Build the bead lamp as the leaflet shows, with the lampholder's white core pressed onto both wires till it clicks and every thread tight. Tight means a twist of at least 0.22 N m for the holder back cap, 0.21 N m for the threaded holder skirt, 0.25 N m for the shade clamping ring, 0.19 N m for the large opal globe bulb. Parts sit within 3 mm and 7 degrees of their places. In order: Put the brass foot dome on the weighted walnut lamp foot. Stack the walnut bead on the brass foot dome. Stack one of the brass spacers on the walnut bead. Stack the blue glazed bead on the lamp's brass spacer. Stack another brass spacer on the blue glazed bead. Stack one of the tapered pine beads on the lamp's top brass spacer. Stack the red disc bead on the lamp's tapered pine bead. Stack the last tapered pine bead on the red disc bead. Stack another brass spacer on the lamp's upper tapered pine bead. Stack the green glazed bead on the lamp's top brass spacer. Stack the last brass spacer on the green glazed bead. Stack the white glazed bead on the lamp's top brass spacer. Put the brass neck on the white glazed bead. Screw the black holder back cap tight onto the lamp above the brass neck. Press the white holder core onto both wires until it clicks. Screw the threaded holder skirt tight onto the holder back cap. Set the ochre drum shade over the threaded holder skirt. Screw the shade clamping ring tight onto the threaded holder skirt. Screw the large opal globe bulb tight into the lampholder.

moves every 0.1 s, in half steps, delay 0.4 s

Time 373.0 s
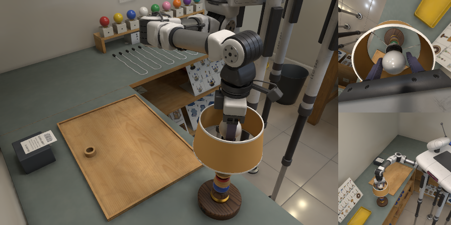C538 R535618375500600500504500400063e486576449

R498498500500386502500
R500500500500388500500
R500500500500408500500
R500500500500434502500
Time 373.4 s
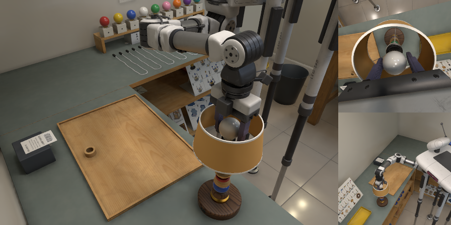C538 R535618375500600500578500438063e486576449

R500500500500462502500
hold
R500500500
hold
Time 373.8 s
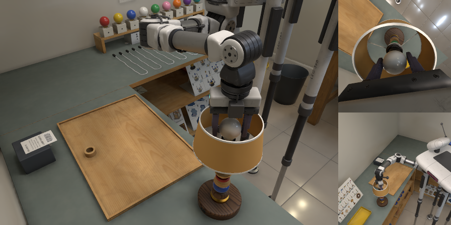C538 R535618375500600500600500506063e486578448

R500498500500500500484
hold
R500500500
hold
hold
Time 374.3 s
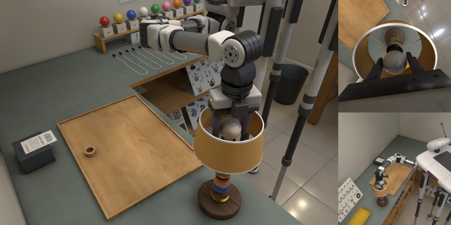C538 R535618375500600500599500517063e486578448

hold
R500500500500502498492
R500502500500520498500
R500502500500546500500
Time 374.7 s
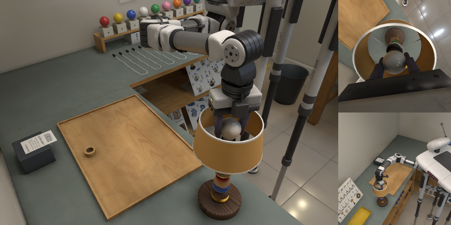C538 R535618375500600500599500517052e486578448

R500502500500576498500
R500502500500600498500
R500502500500610498500
R500502500498614498500
R500502500498616498500
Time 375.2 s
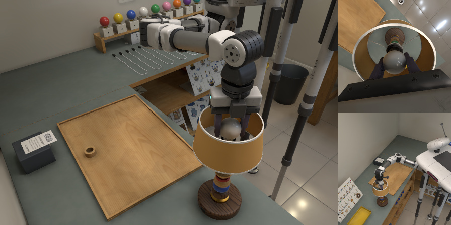C538 R535618375499600500600501494052e486577448

R500502498498616498500
R500504498498616498500
R500504498498616498500
R500504498498616498500
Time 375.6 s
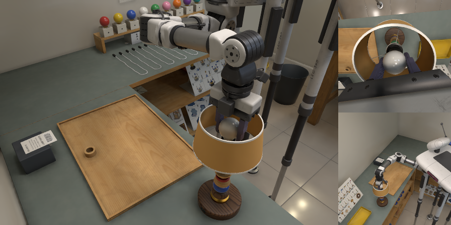C538 R535618375499600500565501424052e486574449

R500504498498616498500
R500504498498616500500
R500504498498614500500
R500504498498614500500
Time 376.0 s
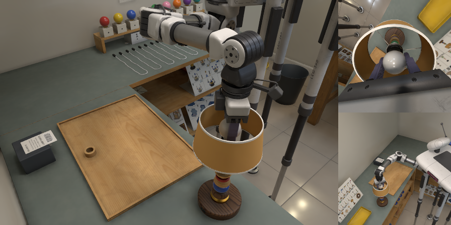C538 R535618375500600501475501403052e487570450

R500504498498616500500
R500504498498616500500
R498504498498616500500e496500504
R498506500498616500500
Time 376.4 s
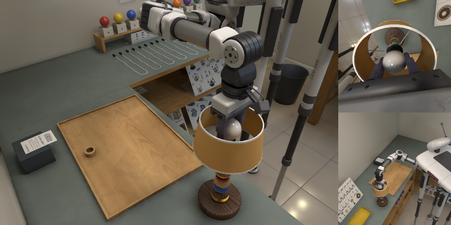C538 R535618375500600501416501446052e488566451

R498506500498616500500e496502502
R498506500500616500500e496508500
R498506500500614500500
R500506500500604500500e502494502
